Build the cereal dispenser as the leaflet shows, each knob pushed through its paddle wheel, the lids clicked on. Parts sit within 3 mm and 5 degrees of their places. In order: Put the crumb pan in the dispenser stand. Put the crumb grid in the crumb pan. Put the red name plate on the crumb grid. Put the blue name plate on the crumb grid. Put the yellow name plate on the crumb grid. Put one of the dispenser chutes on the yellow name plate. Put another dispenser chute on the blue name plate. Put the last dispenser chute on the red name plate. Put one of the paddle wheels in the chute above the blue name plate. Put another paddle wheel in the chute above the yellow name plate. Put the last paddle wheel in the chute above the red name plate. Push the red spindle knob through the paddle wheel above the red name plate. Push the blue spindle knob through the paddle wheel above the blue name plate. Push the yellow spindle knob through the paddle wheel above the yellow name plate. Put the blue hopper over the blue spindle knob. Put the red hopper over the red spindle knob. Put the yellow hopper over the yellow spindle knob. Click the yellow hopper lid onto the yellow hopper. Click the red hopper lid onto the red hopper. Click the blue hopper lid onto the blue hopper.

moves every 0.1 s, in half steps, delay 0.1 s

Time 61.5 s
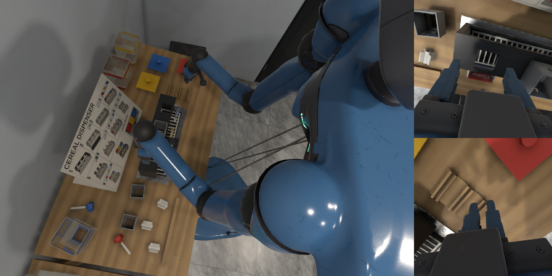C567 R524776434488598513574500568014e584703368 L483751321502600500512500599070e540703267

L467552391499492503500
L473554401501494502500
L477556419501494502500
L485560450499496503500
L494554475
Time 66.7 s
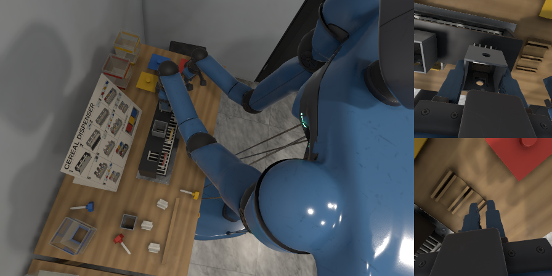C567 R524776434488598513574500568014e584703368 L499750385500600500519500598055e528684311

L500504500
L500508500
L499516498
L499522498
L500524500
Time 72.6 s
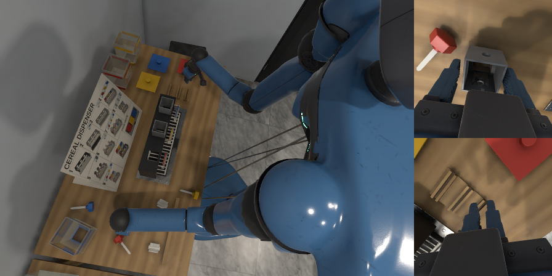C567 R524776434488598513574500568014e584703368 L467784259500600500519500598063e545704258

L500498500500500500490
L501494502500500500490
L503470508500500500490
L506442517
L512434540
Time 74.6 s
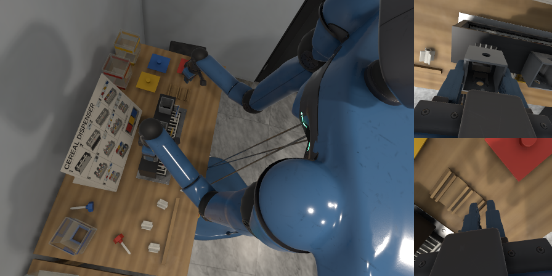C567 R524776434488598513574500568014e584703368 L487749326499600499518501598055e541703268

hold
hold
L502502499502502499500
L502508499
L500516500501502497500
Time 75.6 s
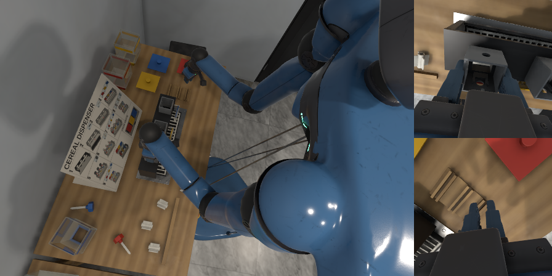C567 R524776434488598513574500568014e584703368 L488757326501600500519499598055e541703267

hold
L500500500500500500515
hold
hold
hold
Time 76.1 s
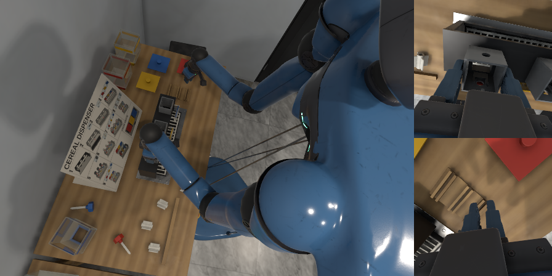C567 R524776434488598513574500568014e584703368 L487757326500600500519500598067e541703267

hold
hold
L500482500
L500452500
L500448500
L502474499
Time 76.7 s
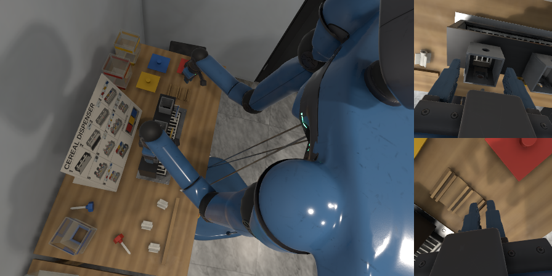C567 R524776434488598513574500568014e584703368 L487750326500600501519499598070e541703267

hold
hold
hold
L510486486495504504460
L523474469491510510460
L542482448485516518460
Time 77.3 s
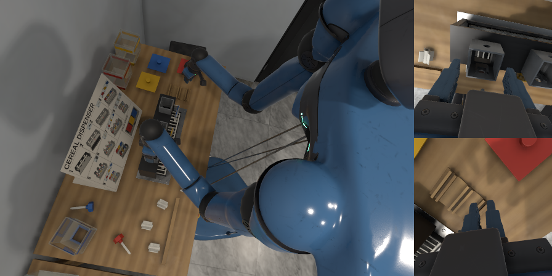C567 R524776434488598513574500568014e584703368 L488748325499600499521501598070e542703267

L553498431477520520460
L557524424465520520466
L552552423451520519500
L541580427442512515500
L528596433441504512500
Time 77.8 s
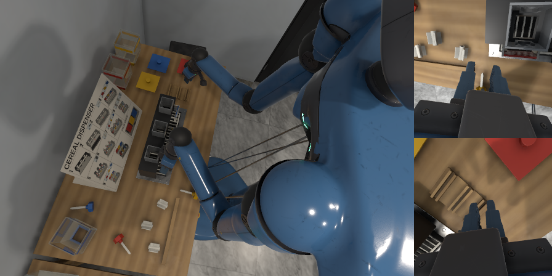C567 R524775434488598513574500568014e584703368 L502751306479594473535533588019e552704253

L516602442449498511500
L507602445461494509500
L498582450477496506500
L492556458490498501500
L496528476
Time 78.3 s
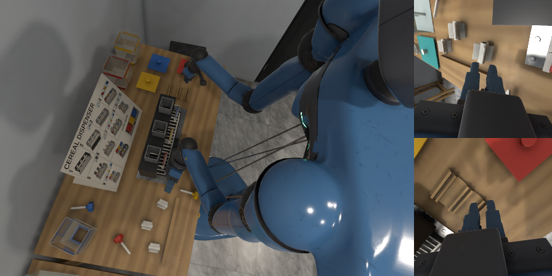C567 R524776434488598513574500568014e584703368 L505777290471572436529570566015e549704259

L499508492500500500500
hold
hold
hold
hold
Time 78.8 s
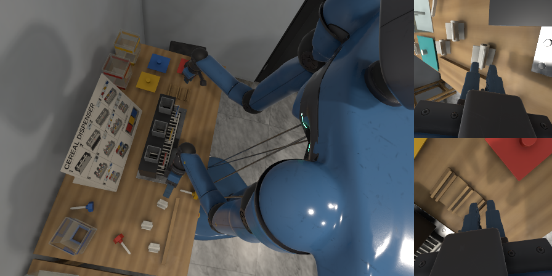C567 R524776434488598513574500568014e584703368 L505781287472571435529571565015e549704259

L494514487500498500500
L490526476500496500500
L490524476
L491520480
L492520482
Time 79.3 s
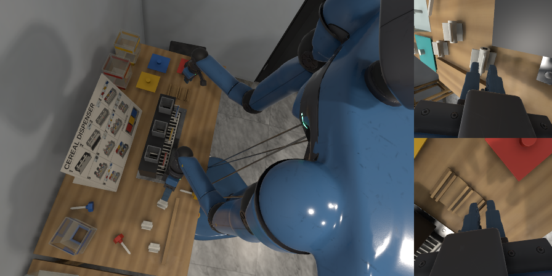C567 R524776434488598513574500568014e584703368 L503786283473571435527571565015e549704259

L494520483
L496510489
L499502496
hold
hold
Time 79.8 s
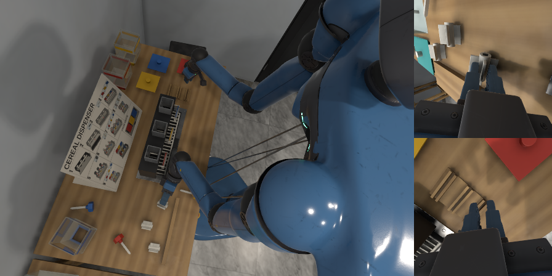C567 R524776434488598513574500568014e584703368 L501789280473571435528571565015e549704259

L500500500500500500485
hold
hold
hold
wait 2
L501484504502500499500
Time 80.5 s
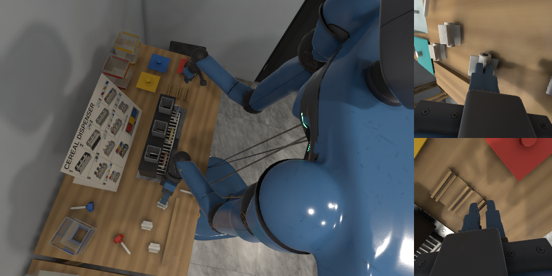C567 R524776434488598513574500568014e584703368 L501789280473571435528571565002e549704259

L503454509504500499500
L511436526513498496500
L523434549524498490500
L531434572533496487500
L534430590541494484500
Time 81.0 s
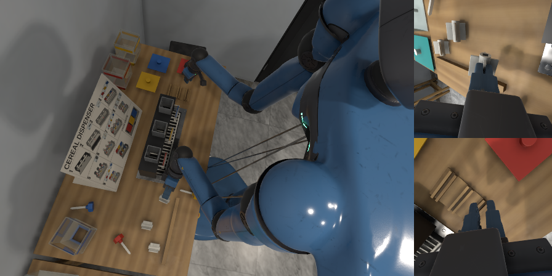C567 R524776434488598513574500568014e584703368 L505775288477581445530559575002e553704252

L532430601542494482500
L528436607540492482500
L521440613539490485500
L516442617534490488500
L512442616528492490500
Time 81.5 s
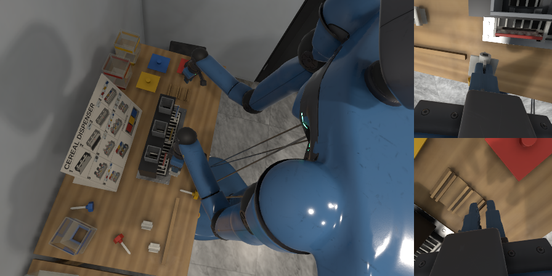C567 R524776434488598513574500568014e584703368 L513757317493598479530522593002e549704258

L507444616523494492500
L499446614517494494500
L492450615511494496500
L484456615509494497500
L473464615508494499500
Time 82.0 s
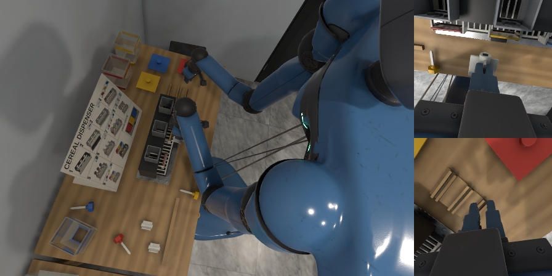C567 R524775434488598513574500568014e584703368 L513743349499600495525505597002e540700282

L464472611506494500500
L455478610504496499500
L453484598504496501500
L460494581504496501500
L472510556
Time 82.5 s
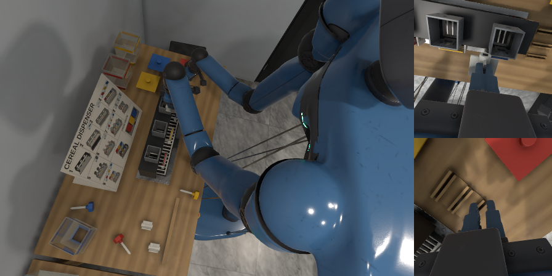C567 R524776434488598513574500568014e584703368 L502737378500600499520501598002e530687307

L483526531503498501500
L492528513
hold
L499504498
hold
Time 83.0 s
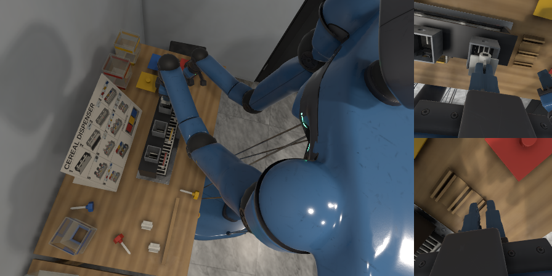C567 R524776434488598513574500568014e584703368 L499741385500600500519500598002e528684311

hold
L499504498498500501500
L501510497496500501500
L502518499
L500524500
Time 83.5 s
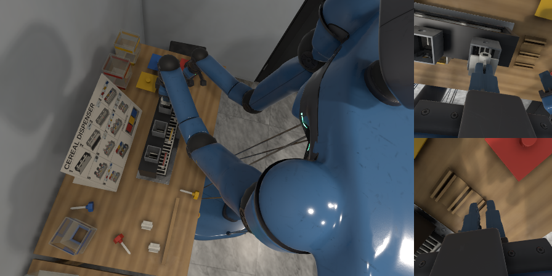C567 R524776434488598513574500568014e584703368 L499743385499600498519502598002e529684311

L500524500
L500524500
L499526498
L500526500
L500526500
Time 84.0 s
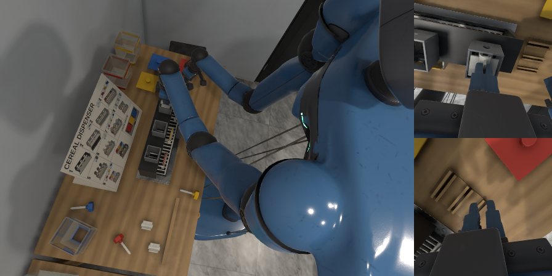C567 R524776434488598513574500568014e584703368 L499750384499600498519502598002e528684311

L500524500
L500514500
hold
hold
L499502498500500500513
hold
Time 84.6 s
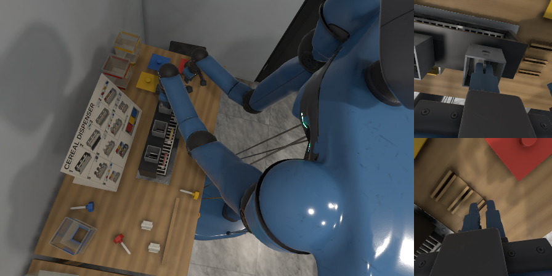C567 R524776434488598513574500568014e584703368 L499755385500600499519501598002e528683312

hold
hold
hold
hold
L502492499
L502466499
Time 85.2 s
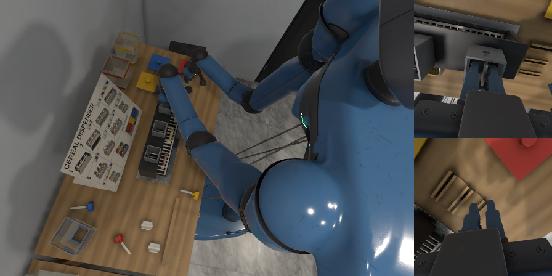C567 R524776434488598513574500568014e584703368 L498755384500600498519502598015e528683312

L501440497
L498442482502500499500
L497458459503500497500
L494470426506500494500
L493476397510502492500
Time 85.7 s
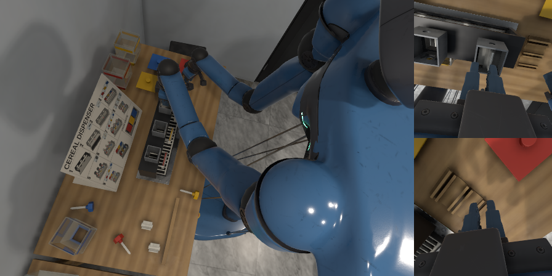C567 R524776434488598513574500568014e584703368 L498743380500600500519500598015e529687306

L489482379515502493500
L488488375516502492500
L488500375518502492500
L486510376520500491500
L484518377522498490500
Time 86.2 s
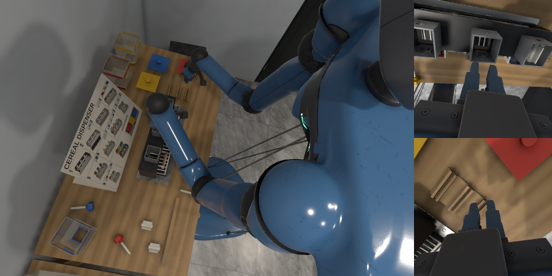C567 R524775434488598513574500568014e584703368 L495739345508598517520482596015e538702271

L482524379523498492500
L483528381521498493500
L482528379521498493500
L481528380519498494500
L481530380517500494500
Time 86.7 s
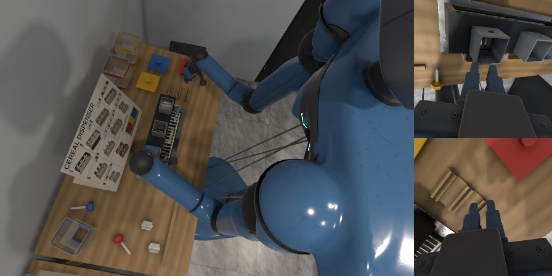C567 R524775434488598513574500568014e584703368 L490745315514592536516462591015e551704257

L482532379515500495500
L482534379513498496500
L485538381514498497500
L487544380515498499500
L490552383515498501500
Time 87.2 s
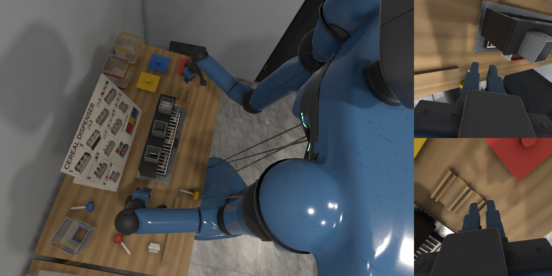C567 R524776434488598513574500568014e584703368 L485754279518583553513445582015e553704259

L491558387515498501500
L493564391515498501500
L496566396514498504500
L499562416512498504500
L499556441509500503500
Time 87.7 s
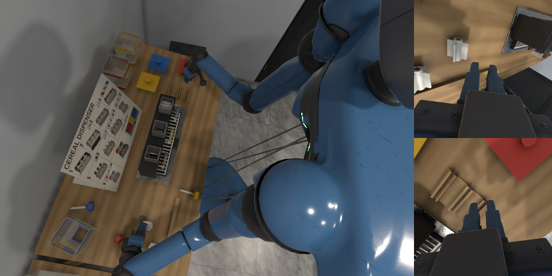C567 R524776434488598513574500568014e584703368 L483771249514574566512432573015e538703250

L502550476504500501500
L506542506502500499500
L506524511
L501506504
hold
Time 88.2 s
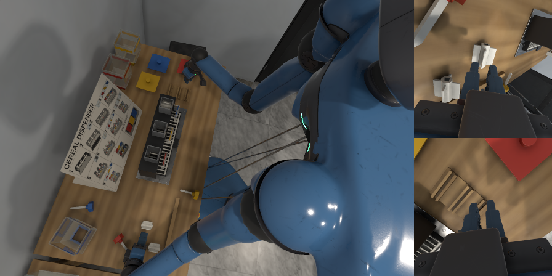C567 R524776434488598513574500568014e584703368 L484781246514570570513429569015e533702246

hold
L503514514
L505524526499500503500
L505524528
L504520524
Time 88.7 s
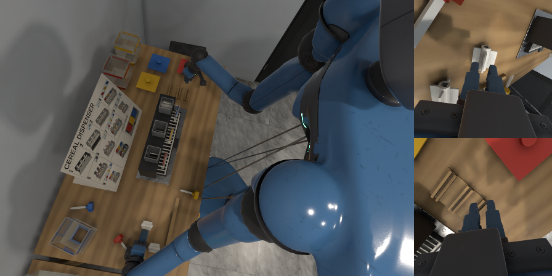C567 R524775434488598513574500568014e584703368 L484784249513571569513430570015e533702247

L503520522
L504518518
L501510510
hold
L500500500
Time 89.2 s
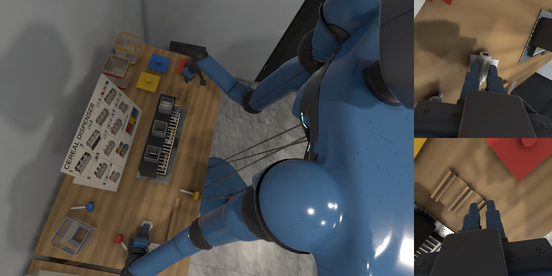C567 R524776434488598513574500568014e584703368 L485789254513571569514430570015e533702248

hold
L502500499500500500485
hold
hold
hold
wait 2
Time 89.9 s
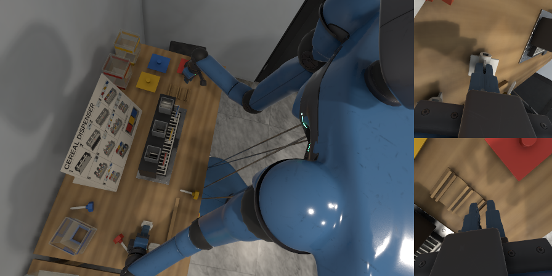C567 R524776434488598513574500568014e584703368 L485789254513571569514430570002e534702248

L498494501
L497468505
L499440517498500501500
L503428541494504502500
L503424565492506501500
L500420582490506501500
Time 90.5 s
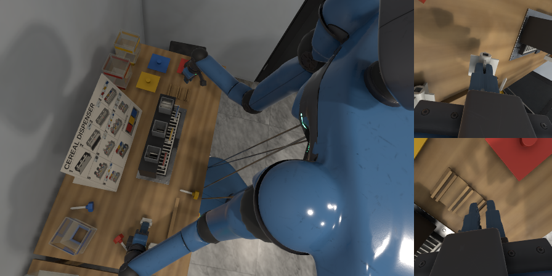C567 R524775434488598513574500568014e584703368 L485778258513573567515432572002e542704254

L498418589489506504500
L500420593489506504500
L500422595489504504500
L504426598489502504500
L506430599487500504500
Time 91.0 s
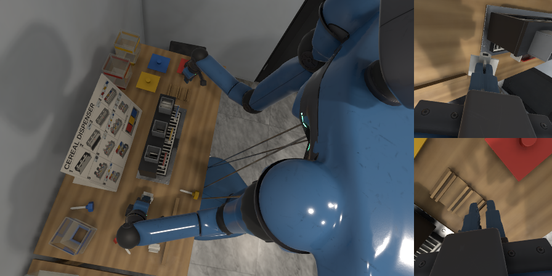C567 R524776434488598513574500568014e584703368 L485757282514582555521443579002e556704259

L507434603484500503500
L511440606482500504500
L514450609480500504500
L515458613477500506500
L516470615473500507500
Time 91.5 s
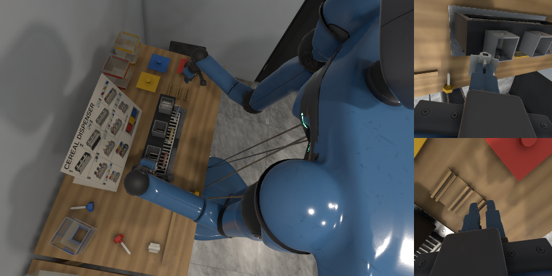C567 R524776434488598513574500568014e584703368 L487740311510591540523459588002e553704257

L516480615469498508500
L514490618469496508500
L514496616471494508500
L513502601475492506500
L510510581479492505500
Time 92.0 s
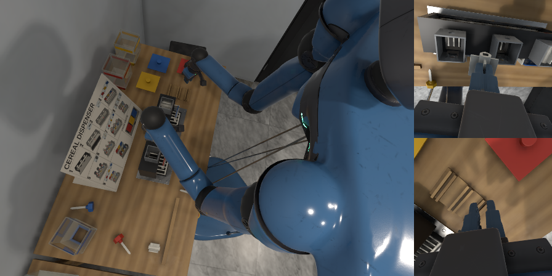C567 R524776434488598513574500568014e584703368 L491736342502599512522488597002e537701275

L505524551486496503500
L502534525494498502500
L500524506
hold
hold
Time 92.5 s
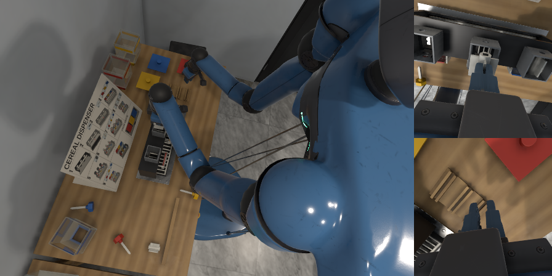C567 R524776434488598513574500568014e584703368 L493742355499600500518500598002e533698287

hold
L503504503
L503510503
L501516502
L500522500
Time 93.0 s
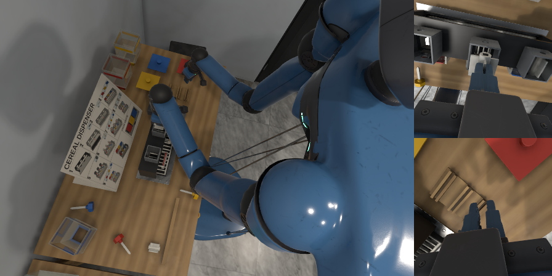C567 R524776434488598513574500568014e584703368 L493743355499600500519500598002e533698287

L500526500
L500526500
L502526499
L502526499
L500526500
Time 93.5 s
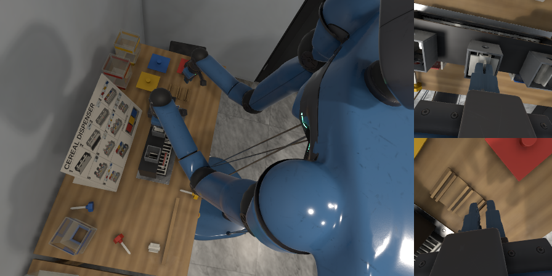C567 R524776434488598513574500568014e584703368 L493750355499600500519500598002e533698286

L499524498
L499514498
hold
hold
L500500500498500501513
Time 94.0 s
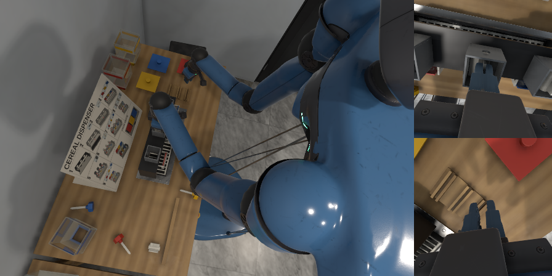C567 R524776434488598513574500568014e584703368 L493755355499600501519499598002e533698286

hold
hold
hold
hold
hold
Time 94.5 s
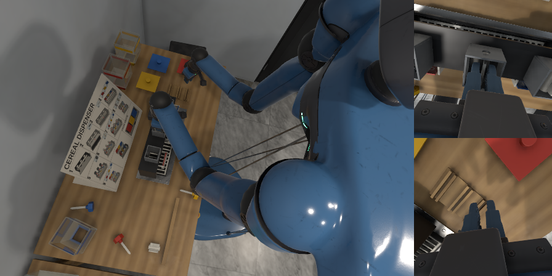C567 R524776434488598513574500568014e584703368 L493755355499600500519500598015e533698286

L500482500
L500452500
L501442491
L502456476499502503500
L505472447497502503500
